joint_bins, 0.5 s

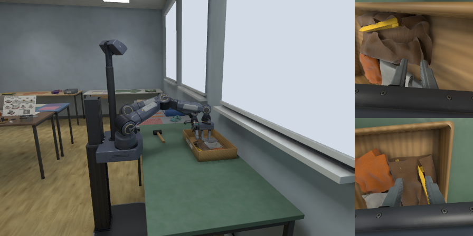R joints -33 81 -81 53 -122 -82 72, 639 -144 142, 0 -1 -100, -100 -1 0, 40. L joints 14 72 21 50 -3 62 -5, 648 106 57, 0 -60 -80, -1 80 -60, 23. Torso joints 595. Base. Camera 144 -1588 688, 19 95 -25, 98 -19 0

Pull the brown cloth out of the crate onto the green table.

128 128 128 128 128 128 128 92 89 122 91 128 98 127 169 75 128 128 128 128
